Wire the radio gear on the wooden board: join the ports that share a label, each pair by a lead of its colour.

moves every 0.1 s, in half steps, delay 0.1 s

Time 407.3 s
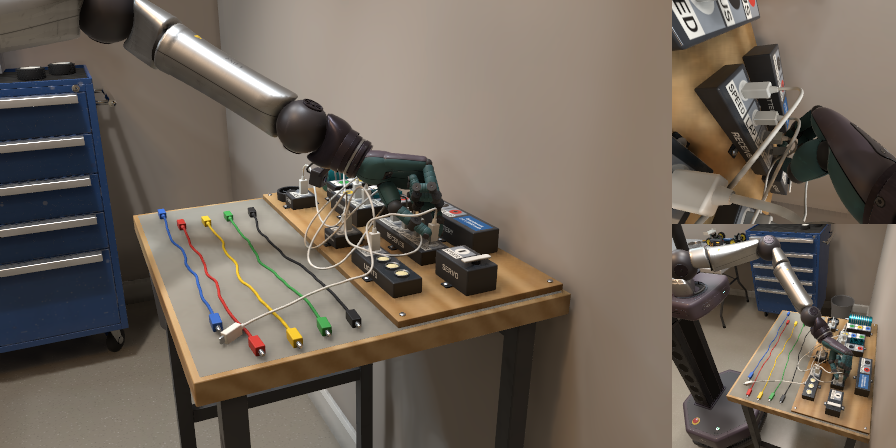C520 R534574463539570440590486542000t510538622i517559625m507545563r490543556l478542551e415498502

hold
hold
hold
hold
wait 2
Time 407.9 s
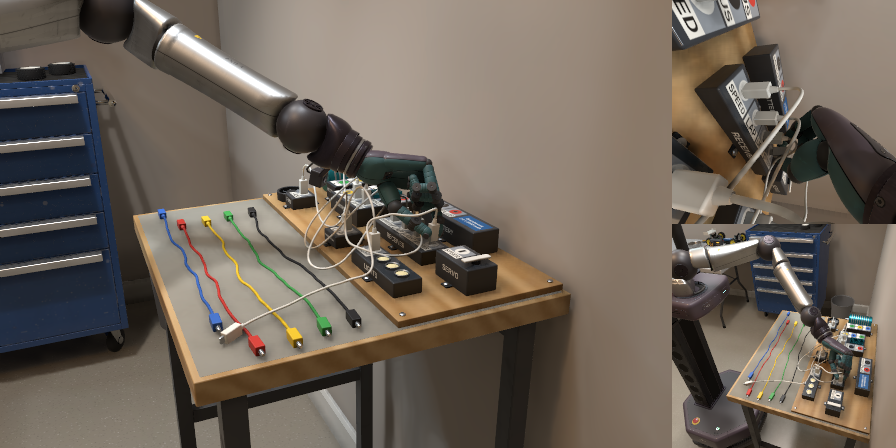C520 R534574463539570440590486542000t510538622i517559625m507545563r490543556l478542551e415498502

hold
hold
hold
hold
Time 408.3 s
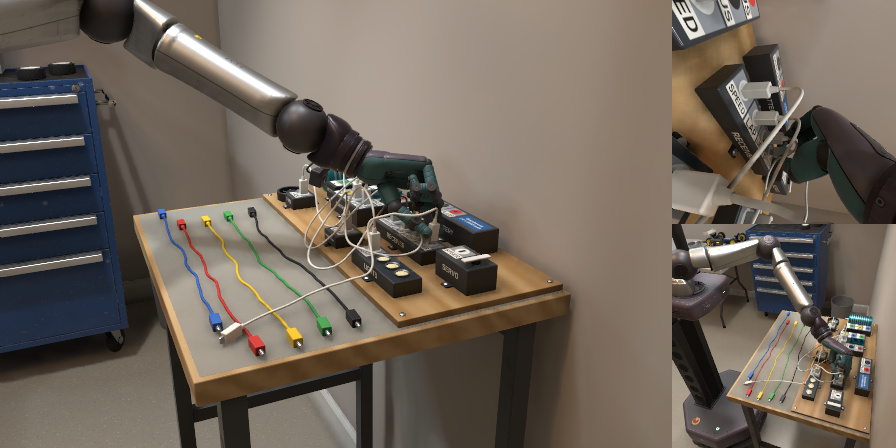C520 R534574463539570440590486542000t509538622i517559625m507545563r490543556l478542551e415498502

hold
hold
hold
hold
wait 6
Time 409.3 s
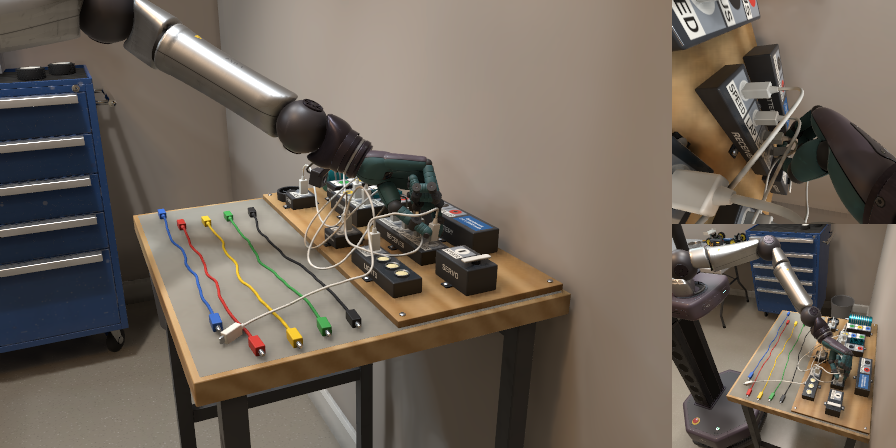C520 R534574463539570440590486542000t509538622i517559625m507545563r490543556l478542551e415498502

hold
R498500496500504500500
R500498496500508500500t509522491i504474488
R500496498500514498500t508521492i503475489
R500494498502516498500t509521492
Rt509521492
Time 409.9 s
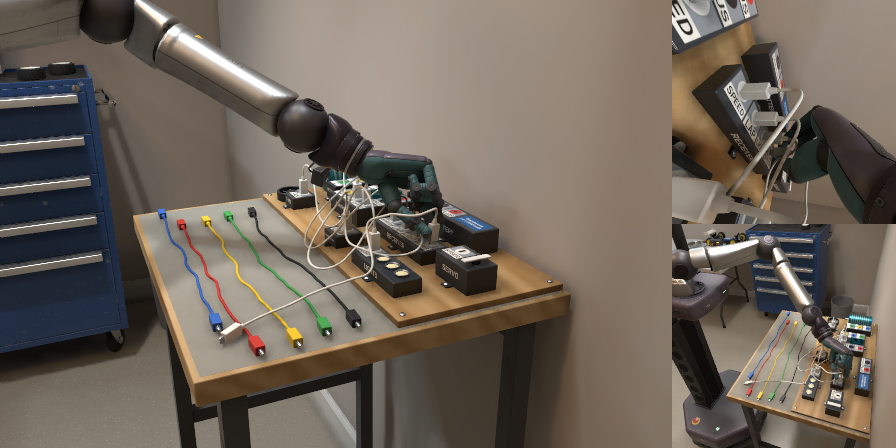C520 R534574463537570439591486539000t508538622i516559625m507545563r490543556l478542551e415498502

R500496498i503477490
Rt509521492
hold
hold
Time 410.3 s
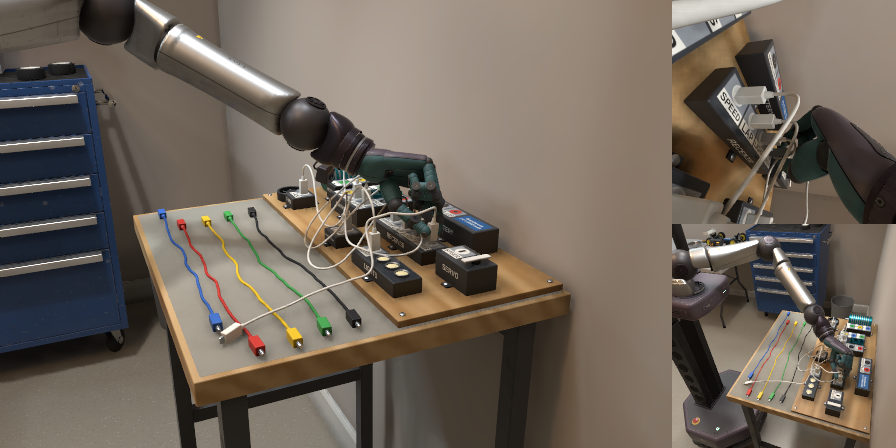C520 R534573463535570438593485534000t508537623i516558625m507545563r490543556l478542551e415498502

hold
hold
hold
hold
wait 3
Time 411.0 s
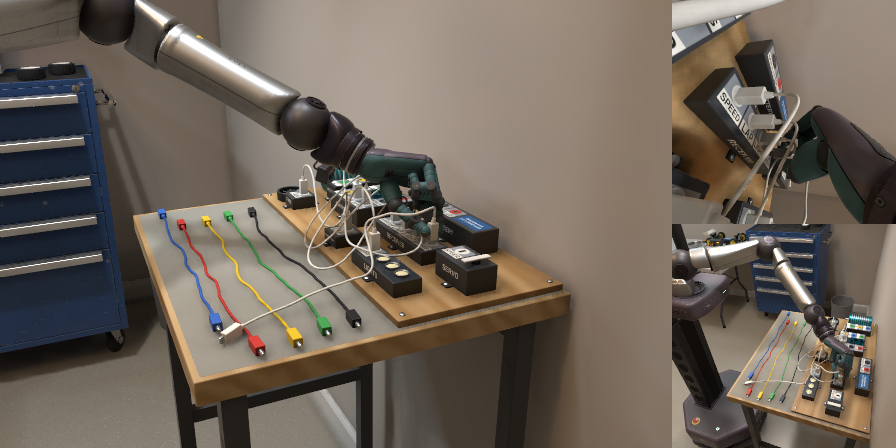C520 R534573463535570438593485534000t508537623i516558625m507545563r490543556l478542551e415498502

hold
hold
hold
hold
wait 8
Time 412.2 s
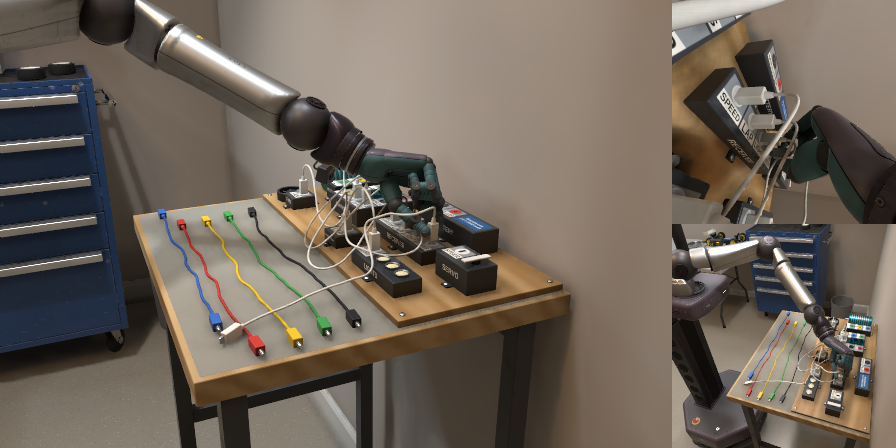C520 R534573463535570438593485534000t509537623i516558625m507545563r490543556l478542551e415498502

hold
hold
hold
hold
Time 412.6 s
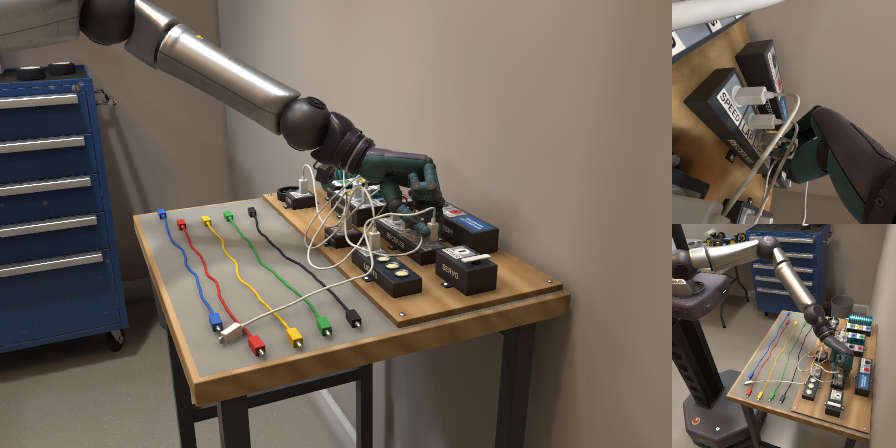C520 R534573463535570438593485534000t509536623i516558625m507545563r490543556l478542551e415498502

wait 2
R502498500500508498500
R502496502502514496500
R502496504502518496500e500512500
R500498502502516496500
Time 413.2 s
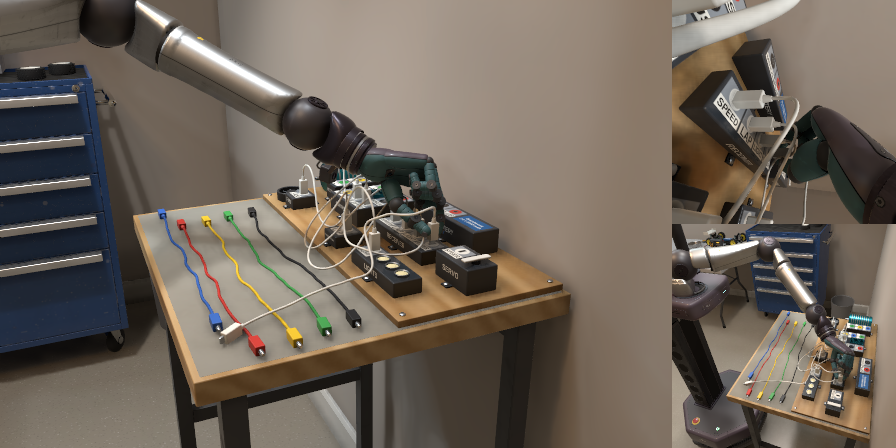C520 R534573463533570436594484530000t509536623i516558625m507545563r490543556l478542551e415499503

hold
R500500498502506498500
hold
hold
